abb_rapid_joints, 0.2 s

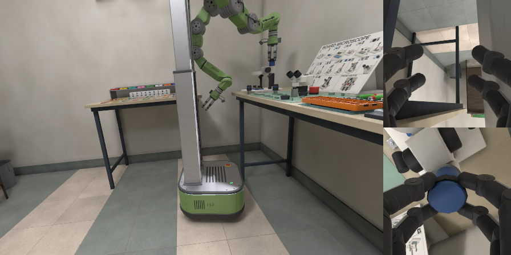R joints -45 46 8 54 128 137 104, 488 215 1043, 0 0 -100, 34 94 0, 20, tips 19 -18 145, 18 19 146, -18 18 145, -18 -18 145. L joints -9 -43 23 72 144 115 -126, -11 205 731, -67 8 -74, -11 -99 0, 50, tips 18 33 147, 18 -33 147, -18 -33 147, -18 33 147. Torso joints 842. Base. Camera 47 -1208 943, -13 96 -26, 99 11 -8
T_ROB_R: MoveAbsJ [-45.4,45.7,7.7,53.9,128.2,136.6,103.7], vmax, fine, tool0;
T_ROB_R: g_MoveTo 20.3;
T_ROB_R: Set_thumb [19.1,-17.7,145.4];
T_ROB_R: Set_index [18.4,18.6,145.7];
T_ROB_R: Set_middle [-18.4,17.9,145.5];
T_ROB_R: Set_ring [-18.4,-17.5,145.4];
T_ROB_L: MoveAbsJ [-9.2,-43.1,22.6,72.0,143.8,114.9,-125.5], vmax, fine, tool0;
T_ROB_L: g_MoveTo 49.8;
T_ROB_L: Set_thumb [18.4,33.0,146.5];
T_ROB_L: Set_index [18.4,-32.8,146.9];
T_ROB_L: Set_middle [-18.4,-32.8,146.9];
T_ROB_L: Set_ring [-18.4,32.8,146.9];
Set_torso [842.1];
Set_base [0.0,0.0,0.0];

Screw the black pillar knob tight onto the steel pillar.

T_ROB_R: MoveAbsJ [-45.4,45.9,7.5,53.9,128.0,136.9,105.6], vmax, fine, tool0;
T_ROB_R: g_MoveTo 5.5;
T_ROB_R: Set_thumb [17.6,10.4,130.4];
T_ROB_R: Set_index [19.4,-21.3,121.7];
T_ROB_R: Set_middle [-17.4,-21.1,121.5];
T_ROB_R: Set_ring [-17.4,20.4,122.4];
T_ROB_L: g_MoveTo 50.2;
T_ROB_L: Set_thumb [18.4,32.9,146.5];
T_ROB_L: Set_index [18.4,-33.1,147.0];
T_ROB_L: Set_middle [-18.4,-33.1,147.0];
T_ROB_L: Set_ring [-18.4,33.1,147.0];
Set_base [0.0,-0.1,0.0];
